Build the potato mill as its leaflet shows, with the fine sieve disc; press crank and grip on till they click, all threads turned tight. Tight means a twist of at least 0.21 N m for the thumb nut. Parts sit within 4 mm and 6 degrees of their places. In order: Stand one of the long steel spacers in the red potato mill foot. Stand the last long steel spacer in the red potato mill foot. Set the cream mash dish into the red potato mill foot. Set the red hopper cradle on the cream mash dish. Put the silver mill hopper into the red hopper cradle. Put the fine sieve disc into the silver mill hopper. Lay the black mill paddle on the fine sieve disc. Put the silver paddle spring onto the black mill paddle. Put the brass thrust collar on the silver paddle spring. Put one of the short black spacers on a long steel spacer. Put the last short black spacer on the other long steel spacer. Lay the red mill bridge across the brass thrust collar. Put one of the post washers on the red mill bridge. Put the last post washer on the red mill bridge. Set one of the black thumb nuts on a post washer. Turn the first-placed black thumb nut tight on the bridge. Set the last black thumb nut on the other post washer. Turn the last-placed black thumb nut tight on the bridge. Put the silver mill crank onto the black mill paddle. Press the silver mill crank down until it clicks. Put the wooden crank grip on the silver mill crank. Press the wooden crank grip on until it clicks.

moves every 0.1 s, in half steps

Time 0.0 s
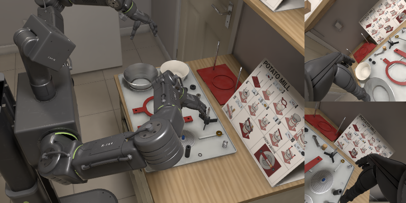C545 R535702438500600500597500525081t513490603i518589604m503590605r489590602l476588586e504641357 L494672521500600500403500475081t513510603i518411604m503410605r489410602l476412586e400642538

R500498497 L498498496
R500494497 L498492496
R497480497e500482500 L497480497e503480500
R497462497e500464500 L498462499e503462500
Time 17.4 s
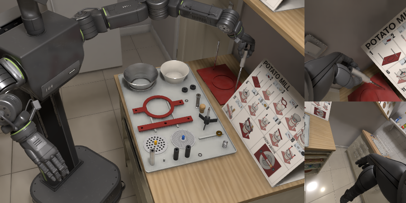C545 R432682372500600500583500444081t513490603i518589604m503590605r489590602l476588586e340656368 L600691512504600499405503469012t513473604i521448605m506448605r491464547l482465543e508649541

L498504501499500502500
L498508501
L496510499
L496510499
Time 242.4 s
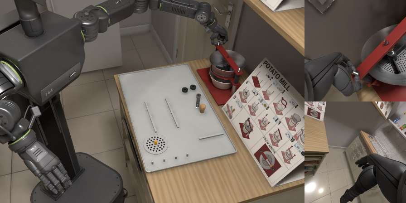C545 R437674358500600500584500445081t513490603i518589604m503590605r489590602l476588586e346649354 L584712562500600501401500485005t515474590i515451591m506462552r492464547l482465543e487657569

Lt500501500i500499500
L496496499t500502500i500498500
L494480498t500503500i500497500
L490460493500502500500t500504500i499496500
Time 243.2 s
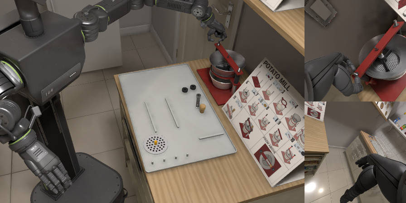C545 R437674358500600500584500445081t513490603i518589604m503590605r489590602l476588586e346649354 L577704556500600501400500498009t514477590i515445591m506464558r492466551l482466546e481654574

L439500442498544499500m500499504r500500502
L443510445498544501500l501501502
L446516448499544502500r500500502
L447520450499544502500r500500502l500500501
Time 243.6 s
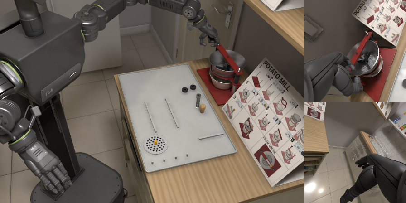C545 R437674358500600500584500445081t513490603i518589604m503590605r489590602l476588586e346649354 L568704547500600501402500521010t514476590i515445591m506463562r492466553l482468548e475653578

L449522453500544500500l500500501
L451526453498546499500r500500502
L454528456498546499500l500499501e488506507
L456532457499544502500e495508503
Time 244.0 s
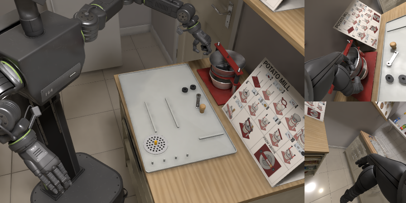C545 R437674358500600500584500445081t513490603i518589604m503590605r489590602l476588586e346649354 L559709538501600501414500551010t514476590i515445591m506463562r492466555l482468550e472652579

L457536459499544502500e497512503
L457540459499544502500e502506499
L459544462498544499500
L458550463500544500500
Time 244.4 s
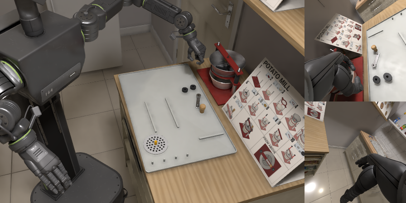C545 R437674358500600500584500445081t513490603i518589604m503590605r489590602l476588586e346649354 L551717530500600501431500572010t514476590i515445591m506463562r492466555l482467550e472653579

L462558465500544500500
L463564467499544502500
L468574472499542502500
L473578478500538500500
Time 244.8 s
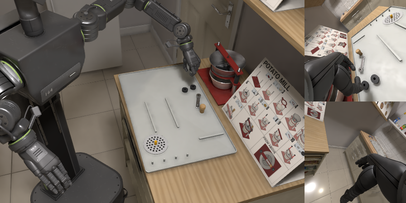C545 R437674358500600500584500445081t513490603i518589604m503590605r489590602l476588586e346649354 L545728524500600500453500588010t514476590i515445591m506463562r492466555l482467550e476655577

L483572487500526500500
L490556493500514500500
L495534496500506500500
L496514499
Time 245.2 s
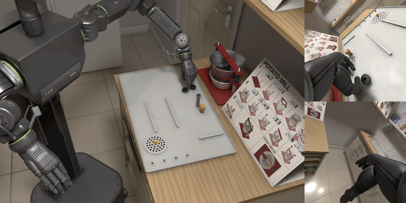C545 R437674358500600500584500445081t513490603i518589604m503590605r489590602l476588586e346649354 L543739522500600500464500593010t514476590i515445591m506463562r492466555l482467550e481657574

hold
hold
Li500499501
Lt500502504i499496505m499500504r500500501
Lt500511511i499486512m499499518r500502510l500501503
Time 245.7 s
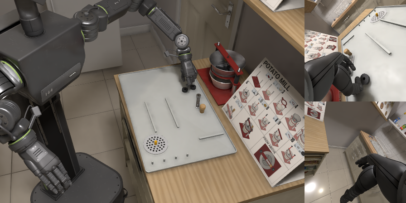C545 R437674358500600500584500445081t513490603i518589604m503590605r489590602l476588586e346649354 L543740522500600500464499593012t514478592i514442595m505464564r492466556l482467550e481657574

Lt499524514i501474513m498481536r498493532l501500521
Lt500529509i502474507m498454538r497465545l498480539
Lt499523503i504481501m499454525r497443535l493451534
Lt499513499r498451515l493449516
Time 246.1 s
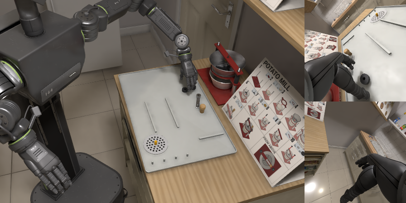C545 R437674358500600500584500445081t513490603i518589604m503590605r489590602l476588586e346649354 L543740522500600500464499593078t514508604i516412605m503421606r489426604l478437593e481657574

Lm500484500r501477500l496466498
Lm500492499r501491498l500486494
L498500501t500497501i501503501m500502500r501500499l501509502
L498504501t500491501i500508500m500511499r500506500l501505502
